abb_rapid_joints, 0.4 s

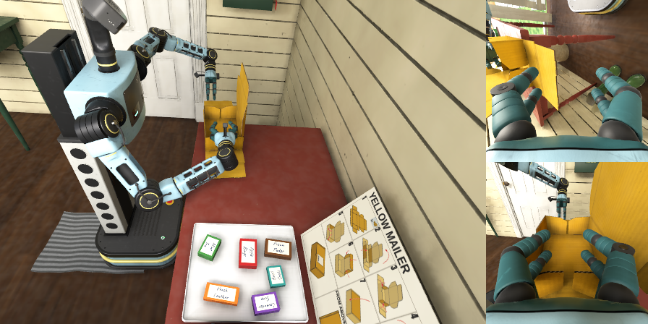R joints 21 15 -24 95 100 -72 19, 444 45 877, -9 99 -10, 100 9 3, 46, tips 18 -31 131, 19 31 131, -19 31 131, -19 -33 131. L joints 46 89 -70 73 145 -84 -115, 375 453 792, 7 -76 -65, -6 65 -76, 82, tips 19 50 131, 19 -49 131, -19 -49 131, -19 49 131. Torso joints 581. Base. Camera 438 -902 1594, 8 71 -69, 100 -4 8
T_ROB_R: MoveAbsJ [21.1,14.7,-24.1,95.0,100.3,-72.1,19.1], vmax, fine, tool0;
T_ROB_R: g_MoveTo 45.9;
T_ROB_R: Set_thumb [18.5,-31.3,131.0];
T_ROB_R: Set_index [18.6,30.8,130.9];
T_ROB_R: Set_middle [-18.6,30.5,131.2];
T_ROB_R: Set_ring [-18.6,-33.3,131.3];
T_ROB_L: MoveAbsJ [46.4,88.6,-70.5,72.9,144.8,-83.6,-115.2], vmax, fine, tool0;
T_ROB_L: g_MoveTo 82.3;
T_ROB_L: Set_thumb [18.8,49.6,131.2];
T_ROB_L: Set_index [18.6,-48.9,131.3];
T_ROB_L: Set_middle [-18.6,-49.2,130.8];
T_ROB_L: Set_ring [-18.6,49.0,131.3];
Set_torso [581.4];
Set_base [0.0,0.0,0.0];

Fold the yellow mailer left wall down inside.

T_ROB_R: MoveAbsJ [20.6,14.1,-23.8,93.8,100.8,-72.2,16.0], vmax, fine, tool0;
T_ROB_R: g_MoveTo 46.5;
T_ROB_R: Set_thumb [18.5,-31.6,130.9];
T_ROB_R: Set_index [18.6,31.5,130.8];
T_ROB_R: Set_middle [-18.6,31.2,131.4];
T_ROB_R: Set_ring [-18.6,-30.2,131.3];
T_ROB_L: MoveAbsJ [42.7,78.4,-72.1,56.5,146.7,-87.2,-124.5], vmax, fine, tool0;
T_ROB_L: g_MoveTo 97.7;
T_ROB_L: Set_thumb [18.9,57.1,131.2];
T_ROB_L: Set_index [18.6,-57.3,131.3];
T_ROB_L: Set_middle [-18.6,-57.3,130.9];
T_ROB_L: Set_ring [-18.6,57.5,131.4];
